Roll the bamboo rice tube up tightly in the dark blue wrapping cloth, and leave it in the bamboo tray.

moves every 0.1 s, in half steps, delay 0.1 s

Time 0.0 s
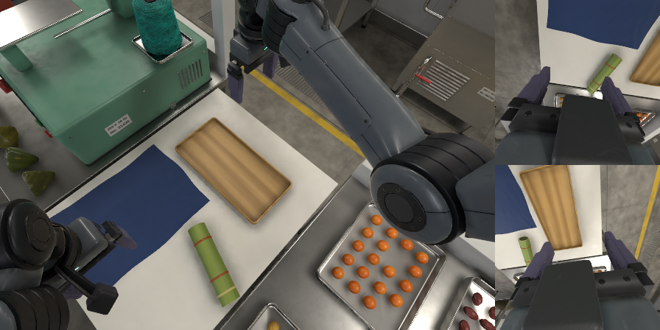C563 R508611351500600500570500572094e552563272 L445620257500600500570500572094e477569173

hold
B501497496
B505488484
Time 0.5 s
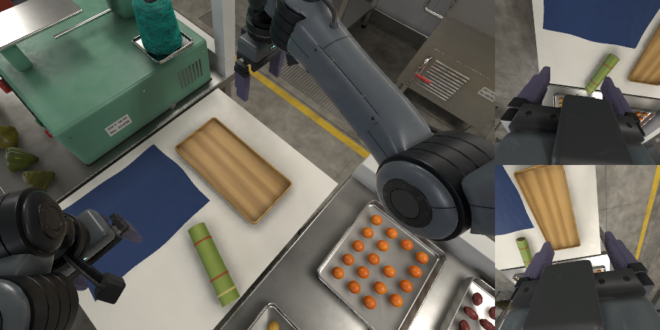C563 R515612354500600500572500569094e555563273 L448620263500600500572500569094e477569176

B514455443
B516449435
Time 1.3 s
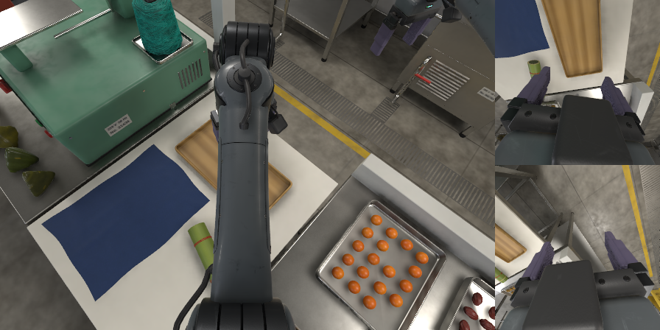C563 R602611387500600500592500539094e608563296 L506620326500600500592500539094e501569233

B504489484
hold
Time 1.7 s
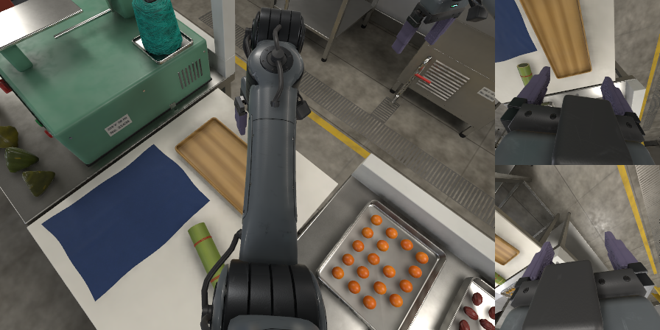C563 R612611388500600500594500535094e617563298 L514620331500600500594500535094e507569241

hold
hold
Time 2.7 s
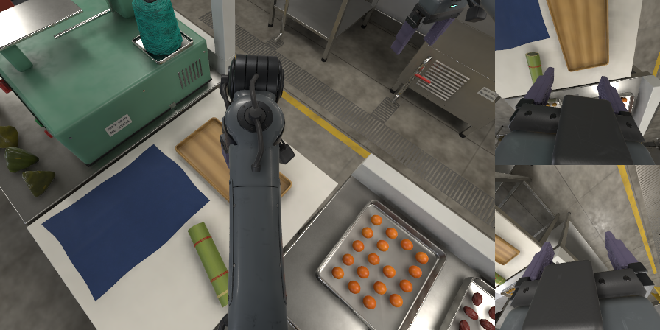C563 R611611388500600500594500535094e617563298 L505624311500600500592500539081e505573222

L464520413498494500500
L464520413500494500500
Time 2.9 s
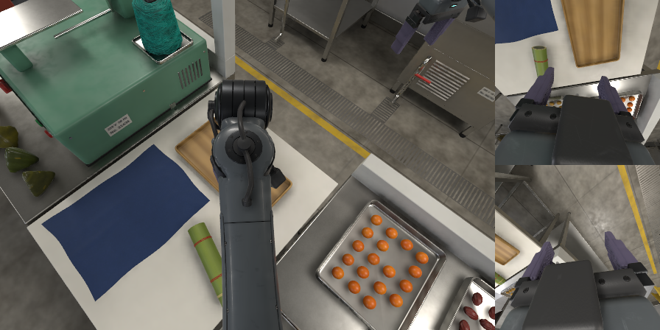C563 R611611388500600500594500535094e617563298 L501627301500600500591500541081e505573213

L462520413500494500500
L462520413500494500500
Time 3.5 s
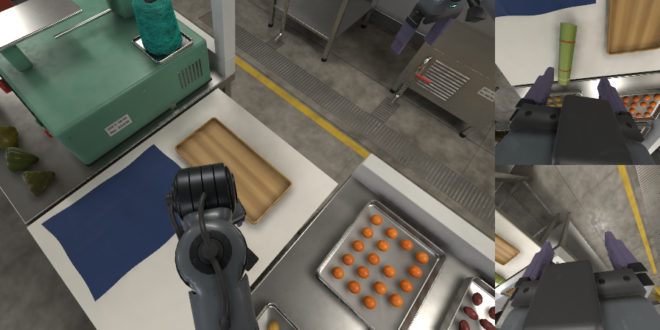C563 R611611388500600500594500535094e617563298 L489633272500600500588500547081e512568187

L481512454
L488506478
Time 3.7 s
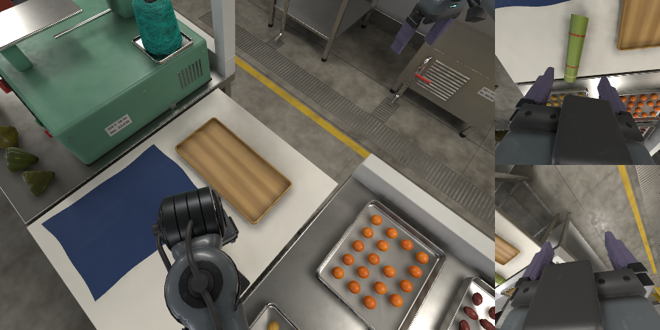C563 R612611388500600500594500535094e617563298 L486635266500600500588500548081e517565182

hold
hold
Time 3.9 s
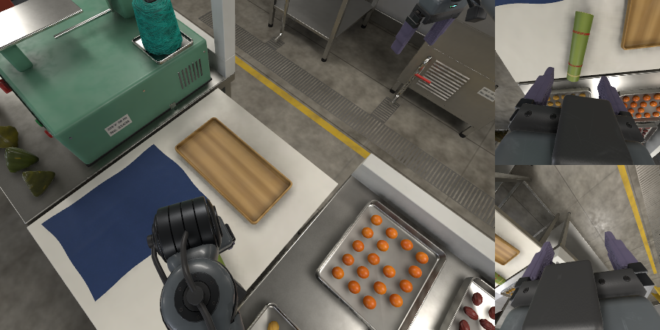C563 R611611388500600500594500535094e617563298 L486635264500600500588500548081e518564181

hold
hold
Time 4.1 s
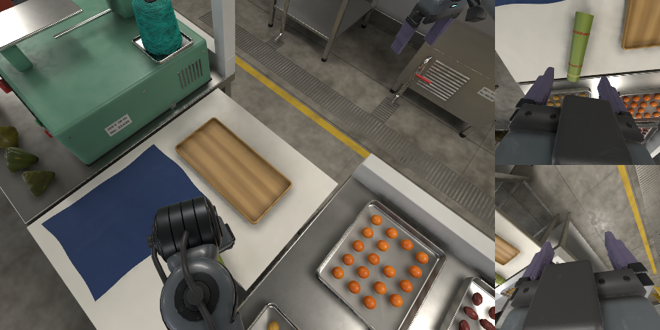C563 R611611388500600500594500535094e617563298 L486635264500600500588500548081e518564181

R500508500e500508500 L500508500e500510502
R500524500e500524500 L500524500e502524502
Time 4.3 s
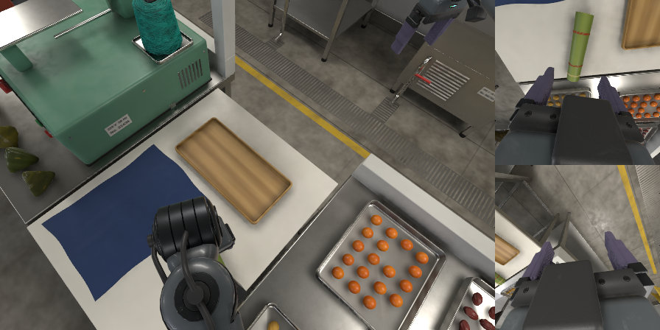C563 R611611388500600500594500535094e617563298 L486635264500600500588500548081e518564181

R500540500e500538500 L500538500e502536500
R500550500e500542500 L502548500e500542500
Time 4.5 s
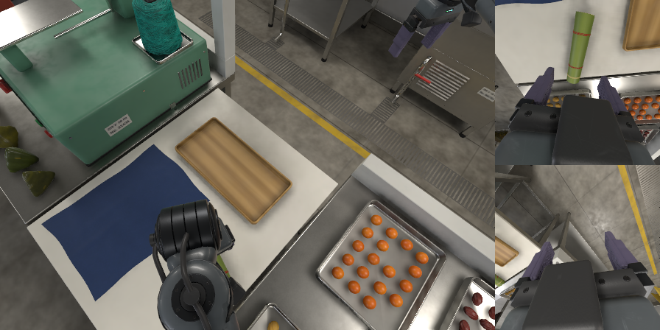C563 R611615388500600500594500535094e617566298 L485639264500600500588500548081e518567181

R500550500e500542500 L500550500e498542500
R500544500e500542500 L498546500e498542500
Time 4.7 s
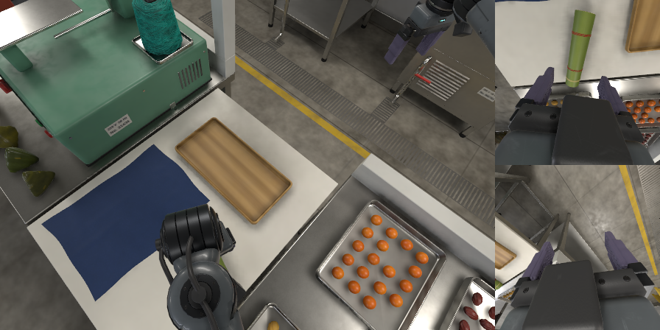C563 R612621388500600500594500535094e617570298 L486644264500600500588500548081e518571181

R500540500e500542500 L500540500e500542500
R500540500e500542500 L502540500e500542500
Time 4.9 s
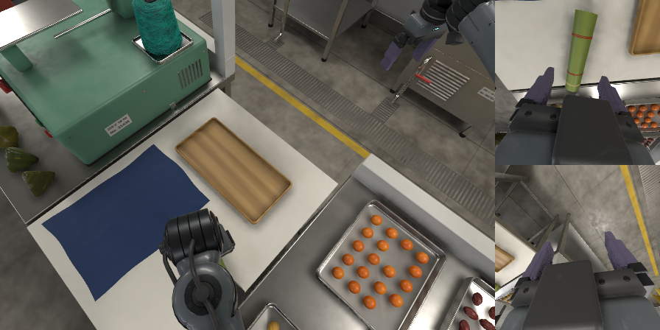C563 R611626388500600500594500535094e617575298 L486649264500600500588500548081e518576181

R500540500e500542500 L500540500e502542500
R500534500e500542500 L500534500e504542499
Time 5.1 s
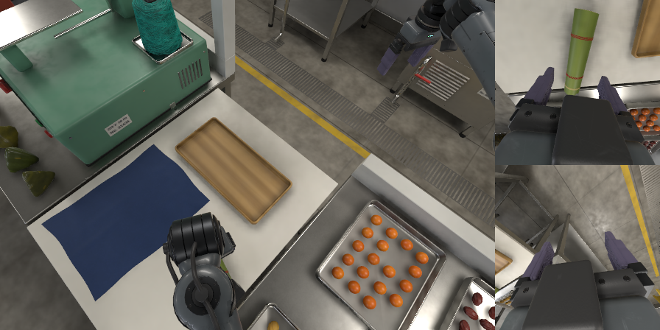C563 R611630388500600500594500535094e617580298 L486654264500600500588500548081e518581181

R500518500e500532500 L502520500e504530499
hold
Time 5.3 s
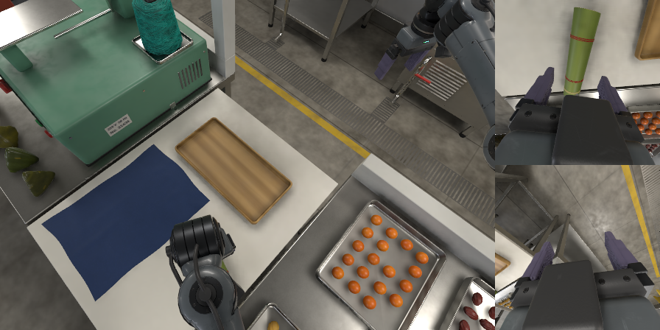C563 R612634388500600500594500535094e617584298 L486657264500600500588500548081e518585181

L498500500
hold
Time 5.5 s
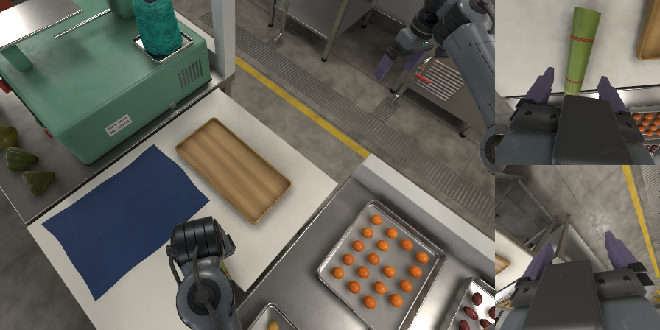C563 R611634388500600500594500535094e617586298 L486657264500600500588500548081e518587181

hold
hold
L500524500
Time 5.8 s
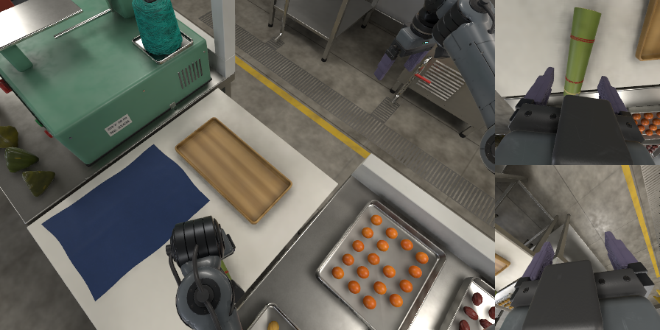C563 R611634388500600500594500535094e617586298 L486657264500600500588500548081e518587181

L500548500
L500562500
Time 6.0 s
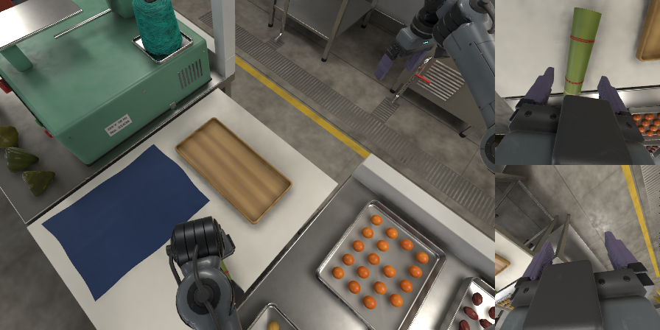C563 R611634388500600500594500535094e617586298 L486659264500600500588500548081e517587181

L500568500500498500460
L500564500500498500460e496506515
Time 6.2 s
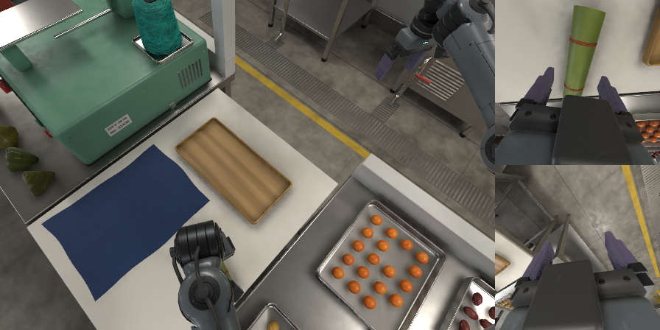C563 R611634388500600500594500535094e617586298 L485666264500600500588500548081e515588182

L500550500502500500460e500506514
L502528500502500500460
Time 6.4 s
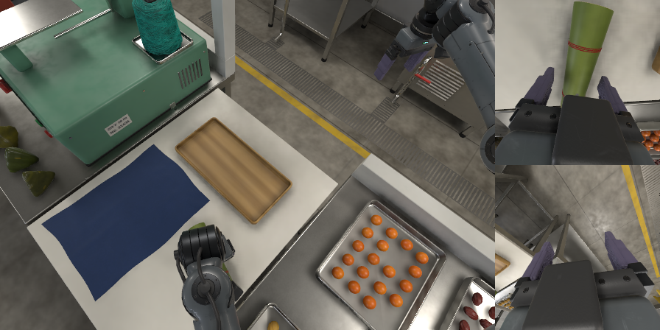C563 R611634388500600500594500535094e617586298 L485674264500600500587500549077e515589184

L500508498500500500460
L500500500500500500460
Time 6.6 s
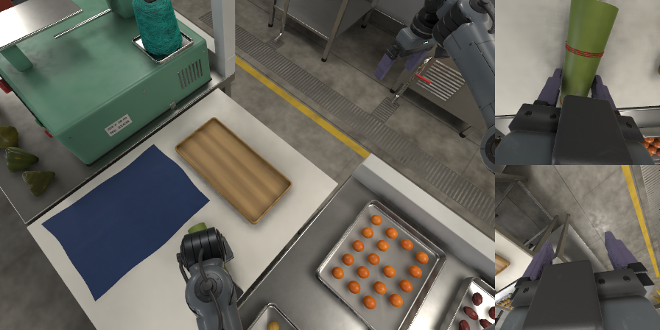C563 R612634388500600500594500535094e617586298 L486677264500600500587500549048e514589184

L500498500500500500490
L500498500500500500490
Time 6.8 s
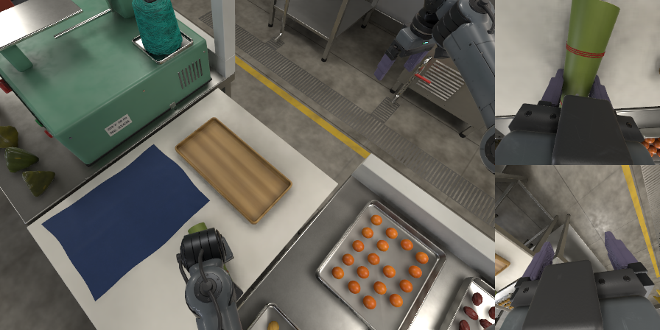C563 R611634388500600500594500535094e617586298 L486677264500600500587500549048e514589184

L500500500500500500490
hold
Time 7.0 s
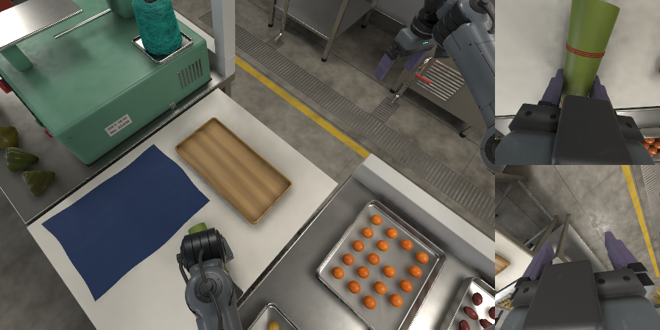C563 R611634388500600500594500535094e617586298 L486677264500600500587500549048e514589184

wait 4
L498478500
L494456503
